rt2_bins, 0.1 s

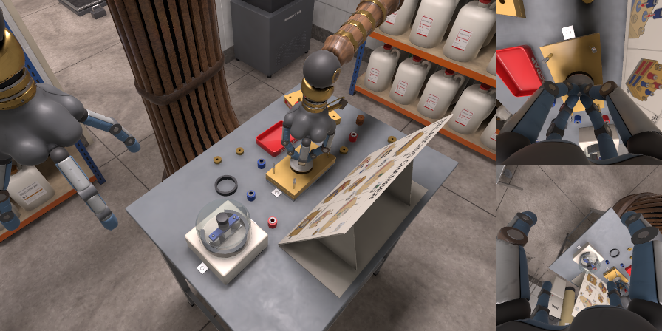R 412 -627 373, 0 0 -100, 10 99 0, 195, tips 0 -110 179, 109 0 179, 0 109 179, -109 0 179. L 553 -128 75, -3 -8 -100, 88 46 -6, 9, tips 0 14 178, 14 1 177, 1 -15 179, -15 1 178. Base. Camera 868 -687 816, -43 46 -78, 76 65 -5

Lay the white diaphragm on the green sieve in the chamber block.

0 128 128 128 128 128 128 0 128 128 128 128 128 128 128 128 128 128 128 128 128 128 128 128 128 128 255 128 127 127 128 128 128 128 128 128 128 128 128 128 128 128
